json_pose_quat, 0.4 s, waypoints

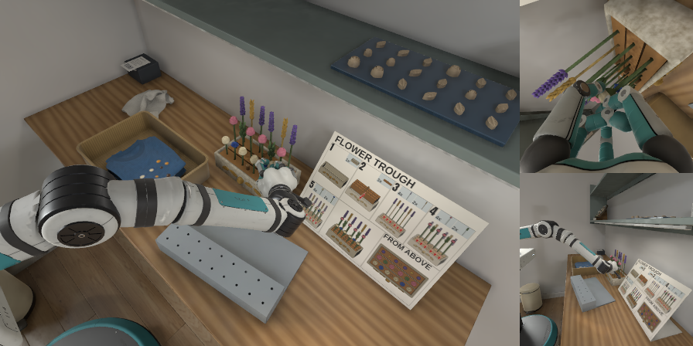R 844 -100 163, 60 72 -35, -77 63 -2, 25, tips 0 -16 149, -11 3 116, 13 18 146, -13 18 146, 21 7 90. Base. Camera 379 -506 847, 46 46 -76, 72 -69 2
{"arm": {"position": [0.844, -0.100, 0.163], "rotation": [0.517, -0.357, 0.741, 0.237], "gripper": 0.025, "thumb": [0.000, -0.016, 0.149], "index": [-0.011, 0.003, 0.116], "middle": [0.013, 0.018, 0.146], "ring": [-0.013, 0.018, 0.146], "little": [0.021, 0.007, 0.090]}, "base": [0.000, 0.000, 0.000]}

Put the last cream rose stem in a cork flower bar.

{"arm": {"position": [0.844, -0.099, 0.142], "rotation": [0.519, -0.359, 0.740, 0.234], "gripper": 0.010, "thumb": [0.000, -0.010, 0.146], "index": [-0.014, 0.004, 0.111], "middle": [0.011, 0.016, 0.144], "ring": [-0.010, 0.015, 0.145], "little": [0.020, 0.007, 0.094]}}
